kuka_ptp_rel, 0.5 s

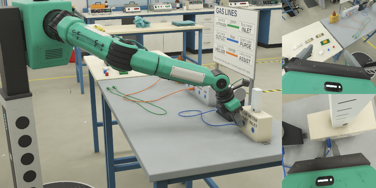R joints 40 77 -55 59 -88 45 -7, 564 -808 46, 45 -12 -88, -28 -96 -1, 21. L joints -21 61 60 115 111 -88 133, 417 514 364, 57 -57 -59, -79 -58 -20, 110. Torso joints 736. Base. Camera -437 -1773 602, 48 83 -30, 86 -51 -3

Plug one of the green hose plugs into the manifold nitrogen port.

R: PTP_REL {A1 -0.94, A2 2.03, A3 -0.15, A4 2.86, A5 0.31, A6 -0.51, A7 1.51}
R: GRIP(33.5)
L: PTP_REL {A1 -0.01, A2 -0.05, A3 0.05, A4 0.00, A5 0.01, A6 -0.04, A7 -0.03}
SET_base({forward 0.0, left 0.1, turn_left -0.05})
